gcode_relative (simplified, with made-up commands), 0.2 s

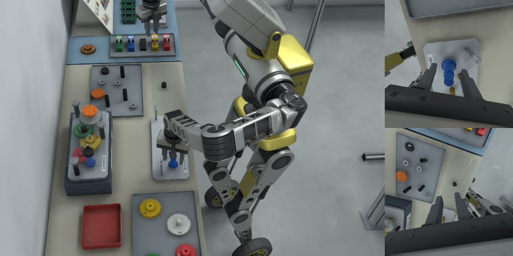R 295 -394 1121, 0 0 -100, -97 -26 0, 26. L 366 69 912, 0 0 -100, 82 -58 0, 51. Base. Camera 726 1016 2261, -27 -60 -76, -93 36 5

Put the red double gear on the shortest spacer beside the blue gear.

T2 G91 G1 X1.1 Y2.1 Z8.9
